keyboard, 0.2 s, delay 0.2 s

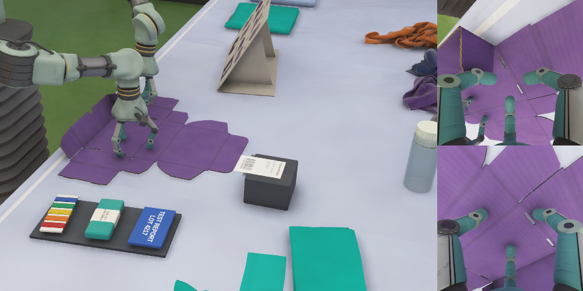R -220 838 1405, -1 100 0, -100 -1 -2, 85, tips 0 -50 146, 44 25 147, -44 27 147. L -221 808 1610, -15 98 -13, 30 17 94, 46, tips 0 31 133, 27 -16 132, -26 -15 133. Base. Camera 1656, 1 51 86, 100 -3 0

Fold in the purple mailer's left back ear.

R> x1 index -1 1 0 L> d12 r9 w10 k2 e11 l4
